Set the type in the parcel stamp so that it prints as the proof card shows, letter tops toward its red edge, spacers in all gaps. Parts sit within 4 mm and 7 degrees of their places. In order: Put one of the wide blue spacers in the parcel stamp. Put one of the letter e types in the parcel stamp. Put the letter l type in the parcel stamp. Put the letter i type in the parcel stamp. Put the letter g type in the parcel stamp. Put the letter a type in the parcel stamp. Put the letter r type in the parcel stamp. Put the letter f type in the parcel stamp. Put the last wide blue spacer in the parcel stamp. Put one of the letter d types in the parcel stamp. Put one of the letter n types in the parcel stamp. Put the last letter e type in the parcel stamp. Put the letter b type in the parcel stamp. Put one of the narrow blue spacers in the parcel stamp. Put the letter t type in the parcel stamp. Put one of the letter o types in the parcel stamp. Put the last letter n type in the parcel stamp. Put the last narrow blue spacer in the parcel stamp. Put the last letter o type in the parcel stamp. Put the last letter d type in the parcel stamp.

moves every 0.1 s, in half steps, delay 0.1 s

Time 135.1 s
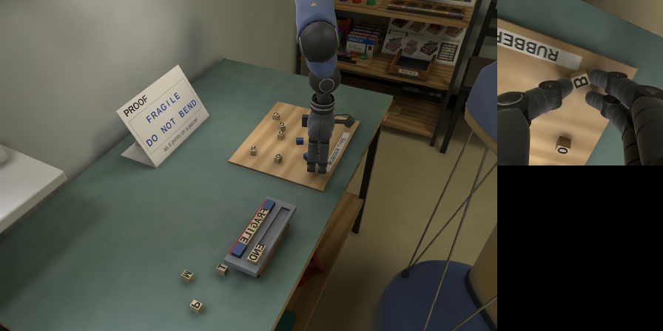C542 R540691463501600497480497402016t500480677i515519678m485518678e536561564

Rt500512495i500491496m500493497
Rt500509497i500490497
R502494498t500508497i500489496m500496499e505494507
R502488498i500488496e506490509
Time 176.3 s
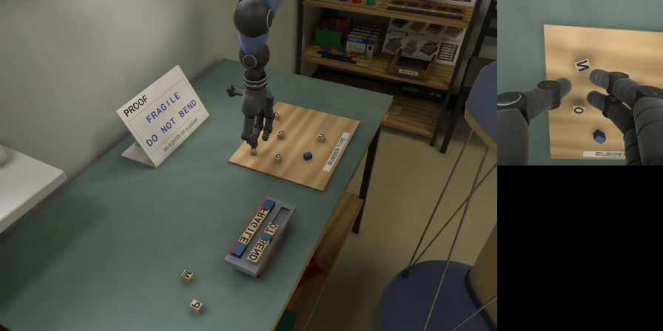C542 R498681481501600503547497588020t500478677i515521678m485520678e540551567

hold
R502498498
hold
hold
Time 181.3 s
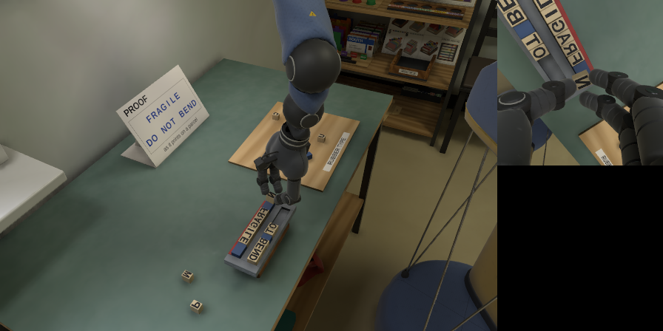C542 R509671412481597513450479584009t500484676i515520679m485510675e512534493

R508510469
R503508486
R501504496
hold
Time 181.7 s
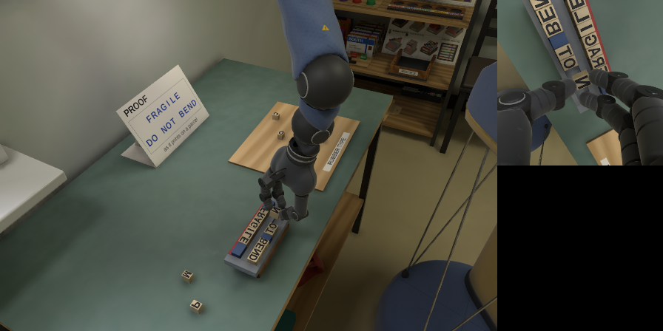C542 R510673404479597512444478580009t500484676i515520679m485510675e512531484

hold
Rt500508497i500485494
R505502497500500502500
R507514495497502506500
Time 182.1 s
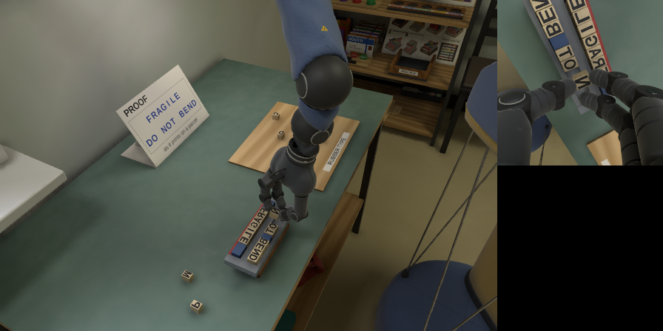C542 R510673404479597512444479580009t500484676i515520679m485510675e512531484

R507520493
R505518495
R503512496
R503510496
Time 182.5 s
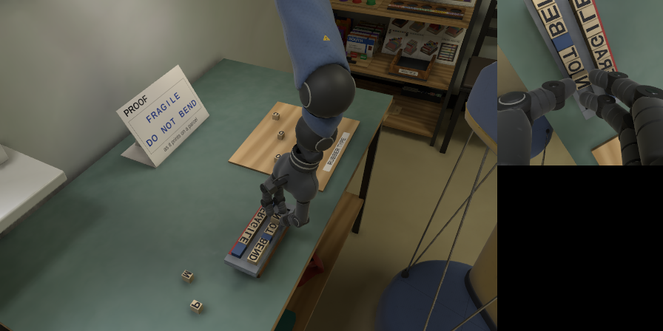C542 R511677403477597510445478581009t500484676i515520678m485510675e511534482

R505508497500500502500
R505506497
R503502496498500498500
R501500496495500493500
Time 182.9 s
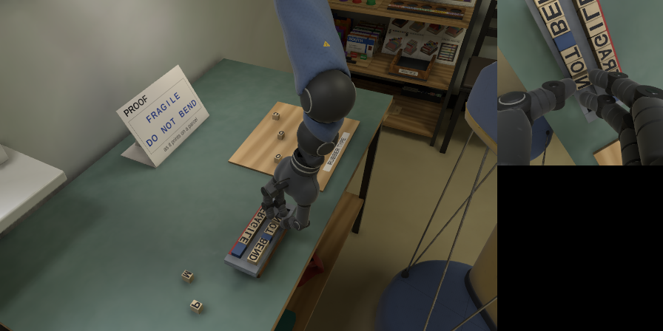C542 R511679403477597510445478581009t500484676i515520678m485510675e511536481

R496500497494500491500
R496500499494500491500
R498500498497500493500
R501498496499500496500
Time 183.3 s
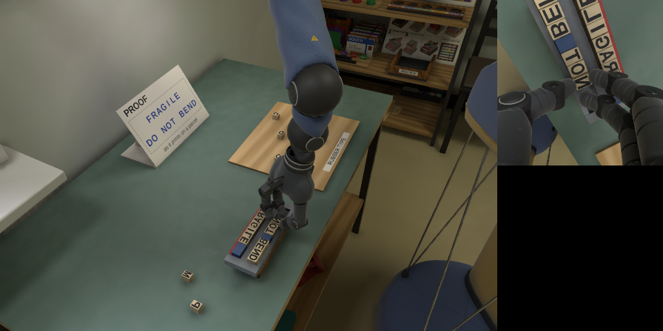C542 R511679402483598506444485582009t500484676i515520678m485510675e511538488

R501498496
hold
hold
Rt500504499i500492498
Rt500501500i500499500
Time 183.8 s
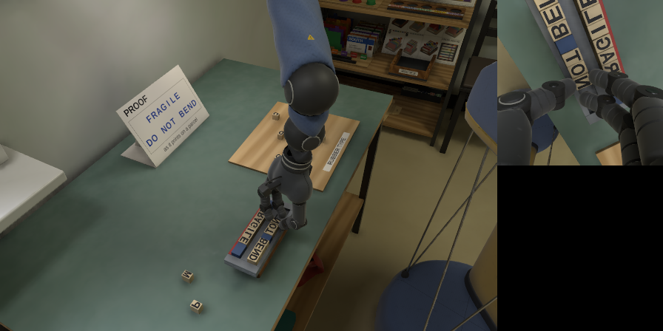C542 R511679402484599506444486582009t500483676i515520679m485510675e511538488

Rt500499500i500501500m500502500
Rt500497499i500502499m500503500
Ri500502499m500503500
Rt500498500
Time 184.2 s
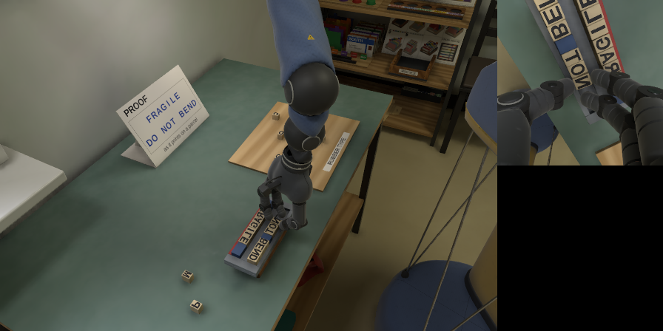C542 R510679402484599506444486582014t500481676i515522678m485512675e511538488

R502496498
R502490498
R502478498m500502500
R502466498t500499500i500498500m500504501
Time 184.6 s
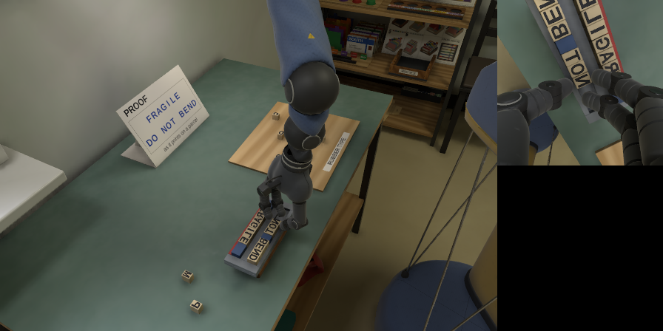C542 R510678402484599506444486582016t500480676i515523678m485513675e511538488

R505466507500508500500m500505502
R510472522500522498500i500498500m500505502
R518482544498540498500t500499501m500504502e507492536
R522490563499556496500i500499500
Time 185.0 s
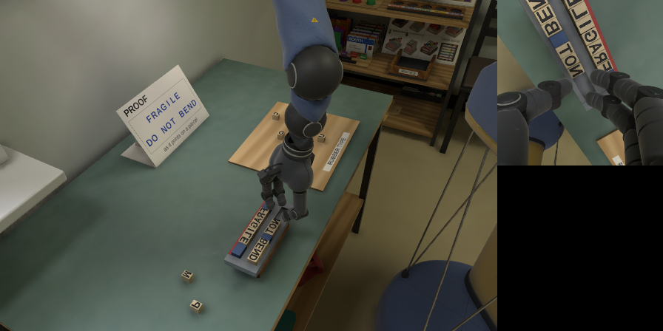C542 R512672406486599507453487587019t500479676i515521678m485518677e512534491

R530496579497570495500t500499500
R533498592497582495500
R536500601497588495500e518518607
R536500601497590495500
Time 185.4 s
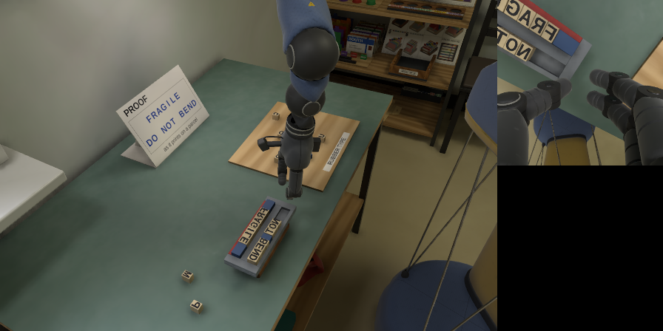C542 R518672424493599510505490599020t500478676i515521678m485520678e514535507

R536502601496590497500
R535504602494590499500e543528628
R536508601494588499500e551528628
R538510601496590499500e558532631
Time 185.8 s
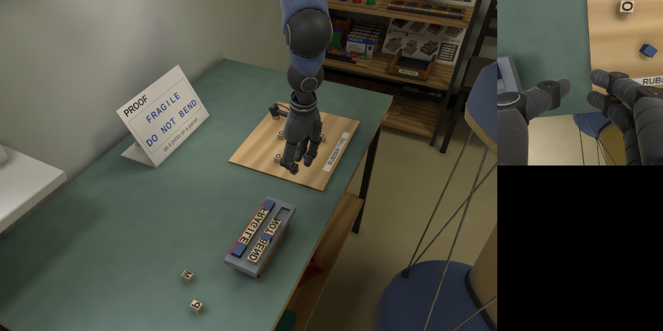C542 R525673446500600508565494575020t500478676i515521678m485520678e522540533

R537516597496586499500e565540629
R532522590496576501500e568538615
R528528577498564502500
R522534555500548502500
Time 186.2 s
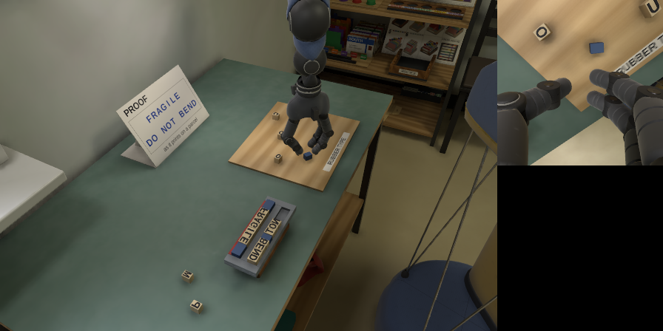C542 R532677466503600503597496525020t500478676i515521678m485520678e535547559

R514532533500530500500
R506524513500514500500
R503512505
R504504501
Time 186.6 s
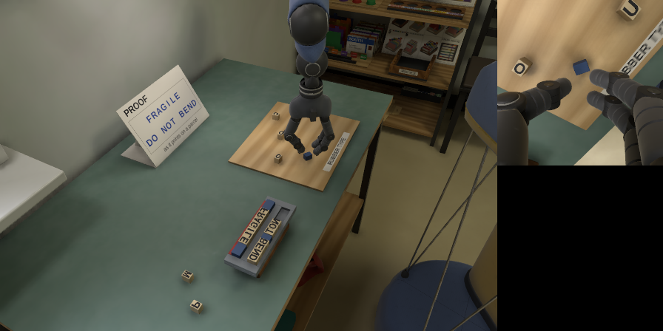C542 R535684472503600501600497506020t500478676i515521678m485520678e541553569

hold
hold
hold
R501510504t500498500i500502500m500503500
R502522511
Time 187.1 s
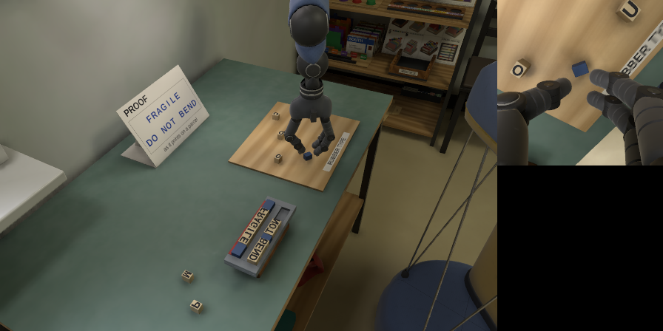C542 R535684473503600501600497506020t500478676i515521678m485520678e541554569

R502526509
R502522502
R502516498
R502510498e502504502
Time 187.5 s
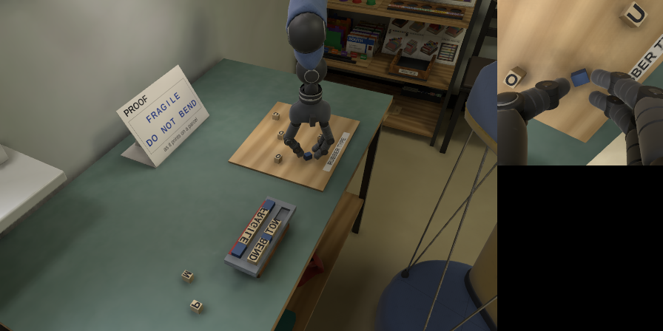C542 R535689475503600502600496506024t500476676i515523678m485523678e542557570

R502504498
hold
hold
hold
hold
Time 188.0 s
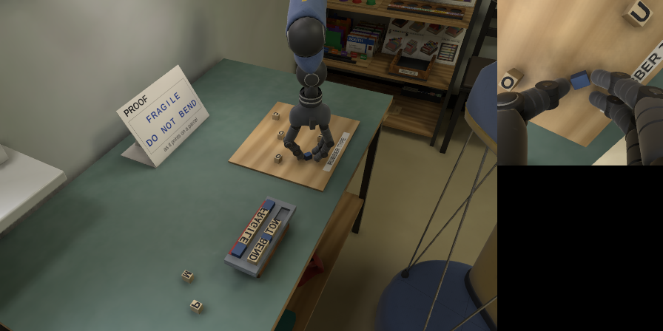C542 R535691475503600501600497506024t500476676i515523678m485523678e541557569

Rt500505500i500495500m500495500
hold
Ri500495500m500495500
Rt500499500i500499500m500499500
Rt500504499i500496499m500498499
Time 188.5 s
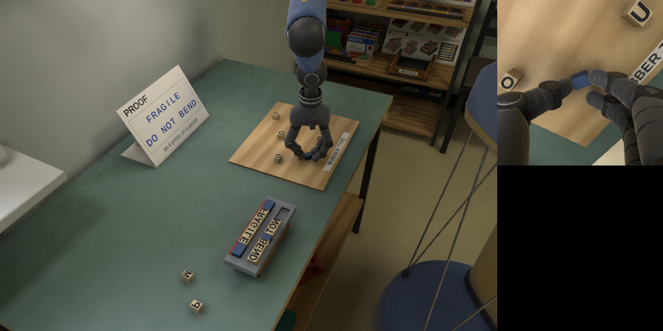C542 R535691475503600501600497506017t500480677i515519679m485518678e541558569

Rt500509497i500493497m500495498
Rt500512495i500491496m500493497
Rt500510496
R500494498t500509497i500488496m500496499
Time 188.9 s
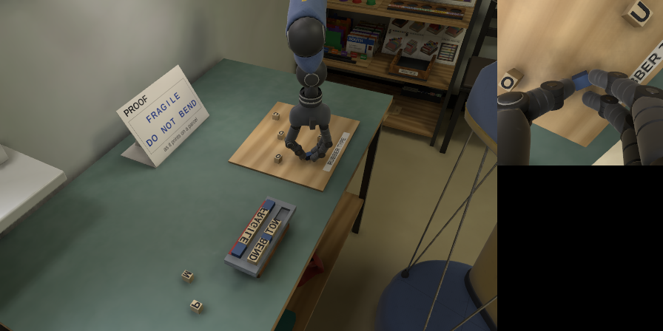C542 R535691475503600501600497506011t500483675i515520678m485513676e541558569

R500488498
R502476498
R502466498i500487496m500499500
R501458494500490500500
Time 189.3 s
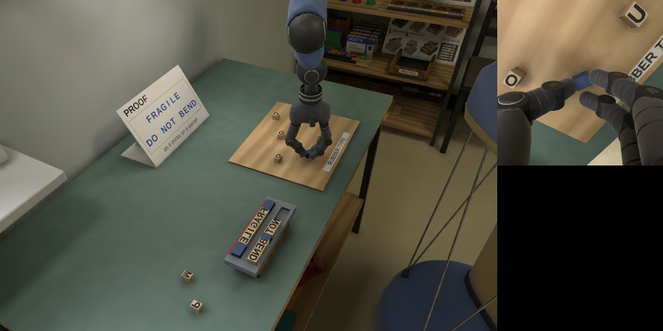C542 R535688475503600501600497506009t500484675i515520678m485510675e542556570

R500454490502476498500
R496452477502460498500e486464475
R488448457505444497500
R478450433505430497500i500486495m500499500
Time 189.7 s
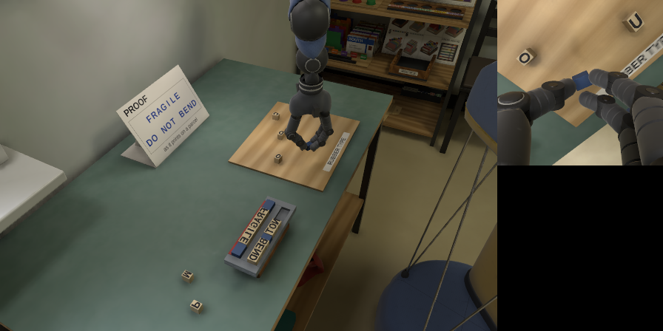C542 R533677470503600504594495534009t500484676i515520679m485509675e539547564

R472460413507418497500e438460401
R470470403507412497500e435462384
R469480396507410497500e437468372
R469488396506412499500e445478373
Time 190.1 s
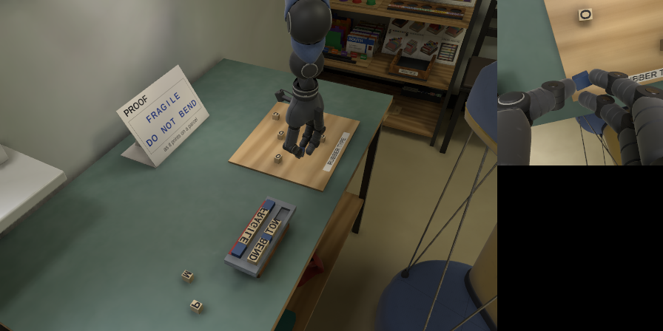C542 R527671453502600509563491577008t500483676i515520679m485509675e528541546

R469494396506410501500e453482375
R469496398506410503500e462486381
R468496400505412505500e472484393
R470498401503416505500e478490400
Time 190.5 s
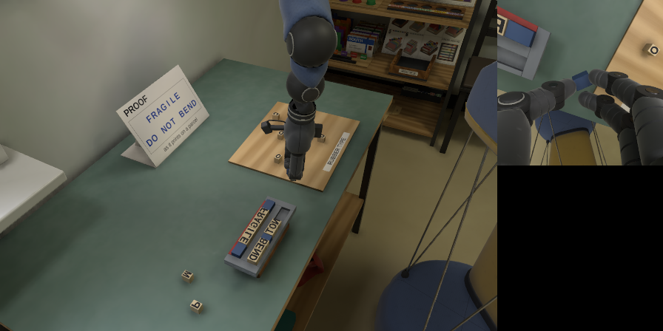C542 R519670429493599513494486599008t500483676i515520679m485509675e516534512

R472498403503422505500e484492413
R475500416503436505500e487500430
R480506435501452504500e491504449
R486510457499468504500
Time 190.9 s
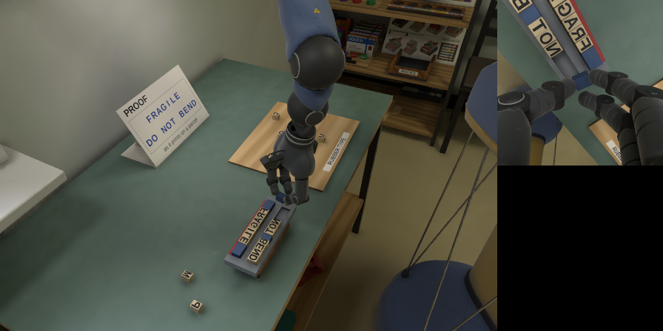C542 R513671411486598511449483584008t500483676i515520679m485509675e513533495

R492512476
R498510489
hold
hold
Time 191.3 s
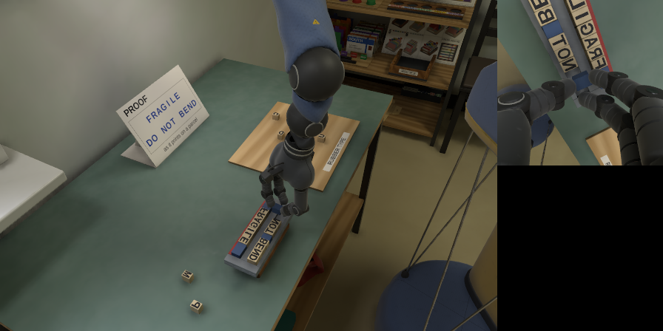C542 R511674408484598509444483581008t500483676i515520679m485509675e512534492

hold
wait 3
R504498501
Ri500485495
R502498498
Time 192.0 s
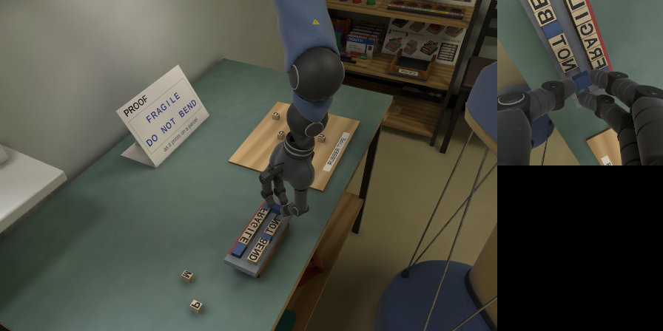C542 R512674408484598509444483581008t500483676i515520679m485509675e512534492

hold
R502500498
R505508495498500502500
R507518493
R505518493498500502500
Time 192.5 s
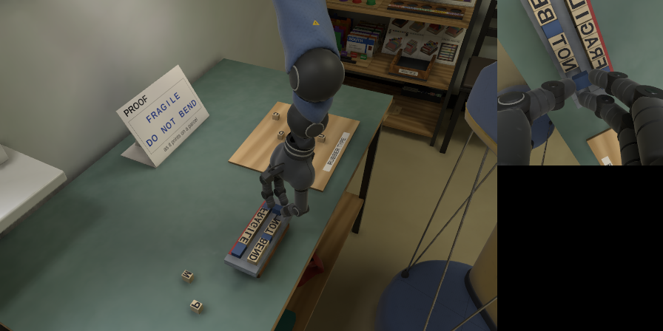C542 R512675408484598508444484581008t500483676i515519679m485509675e512535492

R503514494
R503510496
R505508497
R505504497
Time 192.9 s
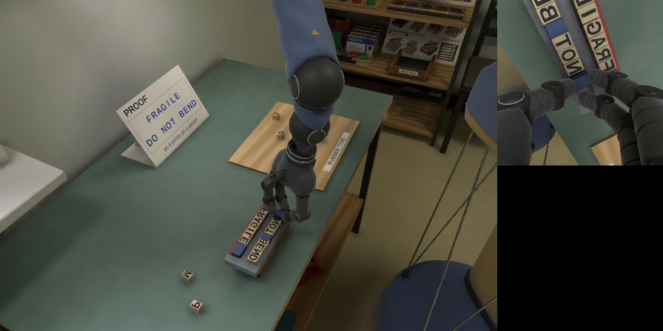C542 R512678407483598508444484581008t500483676i515519679m485509675e511538492

R505502497
R503500496
R501500496498500498500
R499502496497500495500
